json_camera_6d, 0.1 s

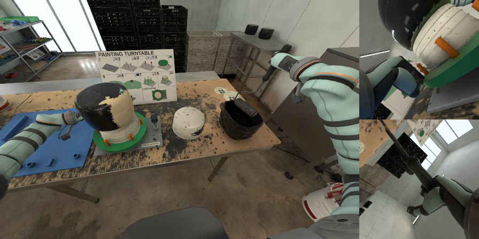R 359 -223 425, 53 -58 63, -83 -50 24, 9, tips 13 12 105, 16 34 55, 5 33 54. L -369 -11 600, 59 22 78, -62 74 27, 0, tips 18 -37 67, 14 -43 105, 5 -36 62. Base. Head -11 40. Camera 1362, 2 -67 -74
{"right": {"position": [0.359, -0.223, 0.425], "rotation": [-0.175, 0.647, 0.742, -0.832, -0.500, 0.240], "gripper": 0.009, "thumb": [0.013, 0.012, 0.105], "index": [0.016, 0.034, 0.055], "middle": [0.005, 0.033, 0.054]}, "left": {"position": [-0.369, -0.011, 0.600], "rotation": [0.513, 0.641, -0.571, -0.624, 0.735, 0.266], "gripper": 0.000, "thumb": [0.018, -0.037, 0.067], "index": [0.014, -0.043, 0.105], "middle": [0.005, -0.036, 0.062]}, "base": [0.000, 0.000, 0.000], "head": [-0.190, 0.700]}

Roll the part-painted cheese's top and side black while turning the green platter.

{"right": {"position": [0.358, -0.205, 0.447], "rotation": [-0.171, 0.646, 0.744, -0.838, -0.493, 0.236], "gripper": 0.012, "thumb": [0.013, 0.012, 0.105], "index": [0.017, 0.038, 0.053], "middle": [0.006, 0.036, 0.053]}, "left": {"position": [-0.368, -0.009, 0.603], "rotation": [0.512, 0.640, -0.573, -0.625, 0.735, 0.262], "gripper": 0.000, "thumb": [0.018, -0.037, 0.068], "index": [0.013, -0.044, 0.105], "middle": [0.005, -0.036, 0.062]}, "base": [0.000, 0.000, 0.000], "head": [-0.190, 0.700]}
